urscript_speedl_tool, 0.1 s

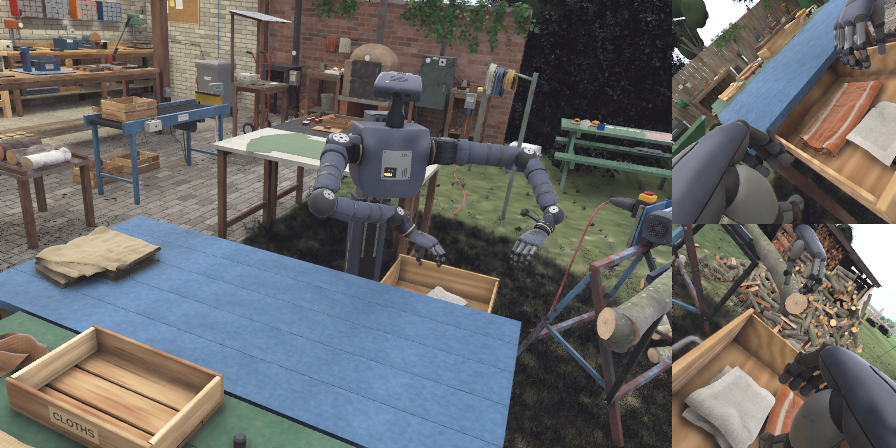R 420 798 1649, 25 96 -9, 91 -27 -31, 56, tips 15 11 125, 21 82 126, 4 83 125, -12 83 122, -27 85 109. L 725 745 1602, -22 96 -18, 74 28 61, 36, tips 16 -24 123, 21 -74 125, 4 -77 125, -12 -75 122, -28 -77 109. Base. Camera 1621, 3 38 93, 100 -9 0

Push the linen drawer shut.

speedl(in_tool([-0.058, -0.006, -0.052, -0.06, -0.04, 0.20]), a=5) # right
rq_move(106) # right
set_thumb([0.000, 0.000, 0.000]) # right
set_index([0.000, 0.000, 0.000]) # right
set_middle([0.000, 0.000, 0.000]) # right
set_ring([0.000, 0.000, 0.000]) # right
set_little([0.000, 0.000, 0.000]) # right
speedl(in_tool([0.130, 0.065, 0.020, 0.15, -0.04, -0.19]), a=5) # left
rq_move(163) # left
set_thumb([-0.002, -0.018, 0.006]) # left
set_index([0.000, 0.000, 0.000]) # left
set_middle([0.000, 0.000, 0.000]) # left
set_ring([0.000, 0.000, 0.000]) # left
set_little([0.000, 0.011, 0.000]) # left
set_base([0.000, 0.000, 0.00])
